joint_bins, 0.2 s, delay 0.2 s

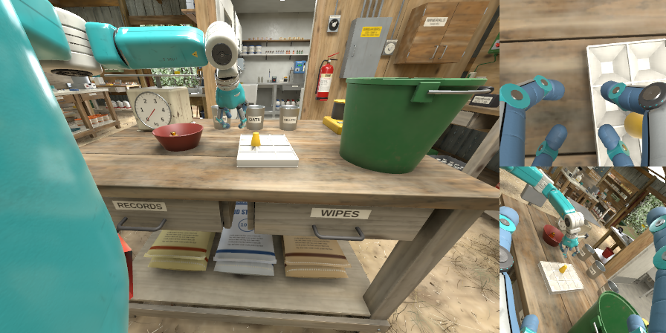R joints 56 37 -8 99 123 -72 59, 438 -97 408, -15 99 -7, 99 14 -9, 126, tips 0 -73 123, 72 0 123, 0 72 123, -72 0 123. L joints 27 78 -25 113 -130 85 33, 467 508 100, 39 35 -85, 92 -12 37, 45, tips 0 29 123, 30 0 123, 0 -29 123, -29 0 123. Torso joints 407. Camera 138 68 226, 59 65 -48, 74 -67 0

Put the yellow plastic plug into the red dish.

128 128 128 128 128 128 128 255 128 128 128 128 128 128 128 128 128 128 128 128 138 124 126 137 130 135 124 90 128 128 128 128 128 128 128 128 128 128 128 128 128
